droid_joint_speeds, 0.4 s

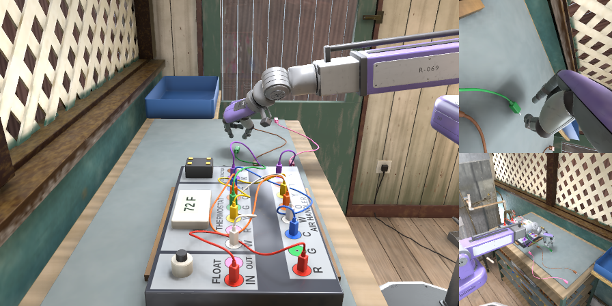R joints 3 82 76 -39 -52 16, 692 -134 70, -11 -49 -87, 98 -22 0, 9, tips 15 27 122, 15 67 123, 6 36 87, -9 32 79, -18 33 70. Torso joints 686. Base. Camera 738 908 467, -2 -92 -40, -100 2 0

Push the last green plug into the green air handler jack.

[-0.01, -0.01, 0.003, -0.03, -0.01, 0.02, 0.89, 0.000, 0.000, 0.000, 0.000, 0.000, 0.000, 0.000, 0.000, 0.000, 0.000, 0.000, 0.000, 0.000, 0.000, 0.000, 0.000, 0.000, 0.000, 0.000]
